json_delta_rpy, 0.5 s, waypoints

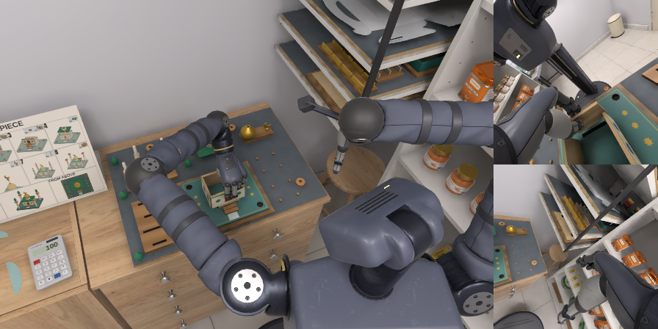R 330 0 444, 0 0 -100, 87 -50 0, 96, tips 15 -12 123, 21 106 124, 4 106 125, -13 107 122, -28 104 102. L 445 265 104, -8 -2 -100, 93 36 -8, 2, tips 15 -37 124, 24 -54 125, 6 -53 125, -10 -42 56, -22 -42 51. Base. Camera -198 250 1077, 61 -4 -79, -3 -100 2

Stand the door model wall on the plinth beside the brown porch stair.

{"left": {"position": {"x": 4.4, "y": 1.2, "z": -6.7}, "rotation": {"roll": 0.8, "pitch": -0.9, "yaw": -0.9}, "grip": 0.00, "thumb": {"thumb_x": 0.8, "thumb_y": -10.4, "thumb_z": -3.3}, "index": {"index_x": -1.1, "index_y": 4.7, "index_z": -2.1}, "middle": {"middle_x": -0.8, "middle_y": 5.5, "middle_z": -2.7}, "ring": {"ring_x": -0.4, "ring_y": 0.5, "ring_z": 0.5}, "little": {"little_x": 0.5, "little_y": 0.4, "little_z": 0.3}}}
